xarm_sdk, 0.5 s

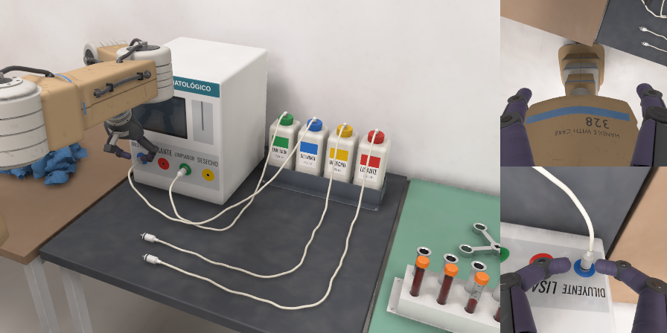R 547 -260 101, 34 -7 -94, 19 98 -1, 25, tips 0 -22 130, 0 20 130. L 282 -31 493, 0 0 -100, 0 -100 0, 126, tips 0 75 146, 0 -74 147. Camera -465 -602 695, 86 5 -51, 7 -100 2
right.set_servo_cartesian([547.3, -260.3, 101.2, -179.6, 20.4, 168.9])
right.set_gripper_position(169)
right.move_thumb(0.0, -22.0, 129.7)
right.move_index(0.0, 19.7, 130.1)
left.set_servo_cartesian([282.2, -31.1, 492.9, -179.9, 0.2, 0.0])
left.set_gripper_position(850)
left.move_thumb(0.0, 74.6, 146.0)
left.move_index(0.0, -74.0, 146.6)

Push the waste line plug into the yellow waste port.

right.set_servo_cartesian([463.2, -293.1, 102.5, -179.7, 19.7, 206.2])
right.set_gripper_position(179)
right.move_thumb(0.0, -22.9, 129.4)
right.move_index(0.0, 20.2, 129.9)
left.set_servo_cartesian([282.2, -31.6, 492.9, -179.8, 0.2, 0.0])
